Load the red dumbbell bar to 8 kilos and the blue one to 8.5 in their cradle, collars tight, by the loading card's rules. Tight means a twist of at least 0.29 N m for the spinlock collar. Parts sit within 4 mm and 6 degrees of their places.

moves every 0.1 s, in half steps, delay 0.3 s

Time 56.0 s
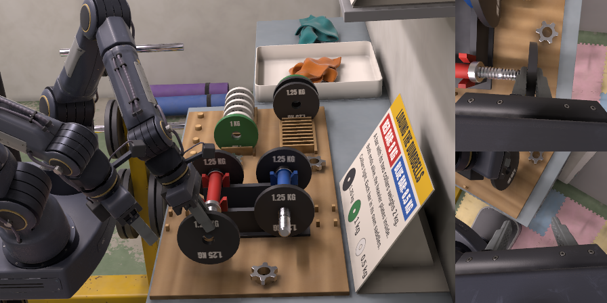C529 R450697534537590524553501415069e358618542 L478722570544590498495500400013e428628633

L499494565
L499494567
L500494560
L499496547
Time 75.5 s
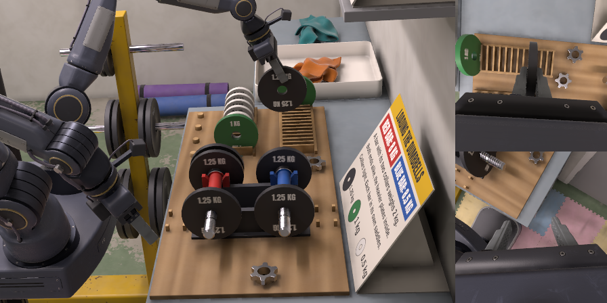C529 R450697534537590523553500415069e358618542 L526703708543590498495500400013e425626700

L461476388
L461476388
L460478391
L458478387
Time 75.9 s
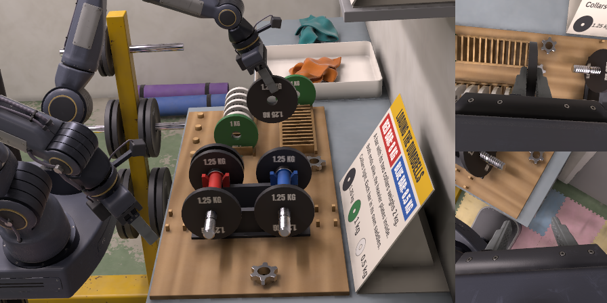C529 R450697534537590523553500415069e358618542 L517699682543590498495500400013e419621694

L458478387
L459476389
L460478391
L461478392
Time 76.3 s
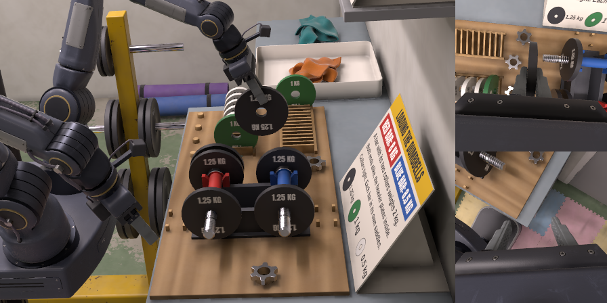C529 R450697534537590523553500415069e358618542 L510696660543590498495500400013e416618688

L460480391
L462478390
L462478390
L460476391
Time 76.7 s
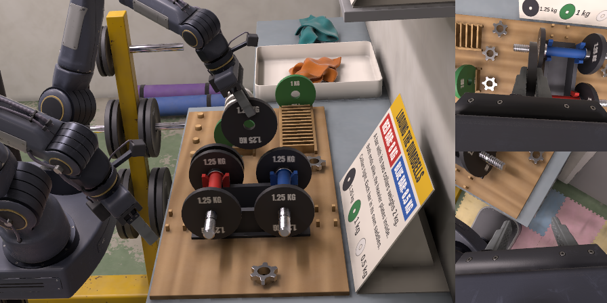C529 R450697534537590523553500415069e358618542 L502692637543590498495500400013e416616682

L457478390
L460480391
L461488392e520510437
L460496391
